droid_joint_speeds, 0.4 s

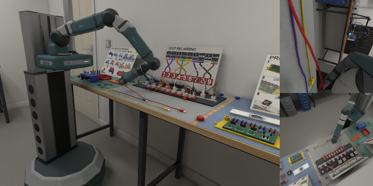R joints -20 64 75 103 113, 413 158 60, -76 31 -57, -38 -93 0, 1, tips 15 39 124, 15 66 126, 7 45 64. Torso joints 641. Base. Camera 1036 -701 297, -48 83 -27, 86 51 3

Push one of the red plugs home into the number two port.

[0.01, -0.25, 0.11, -0.01, -0.06, 1.00, 0.000, 0.000, 0.000, 0.000, 0.000, 0.000, 0.000, 0.000, 0.000, 0.000, 0.000, 0.000, 0.000]
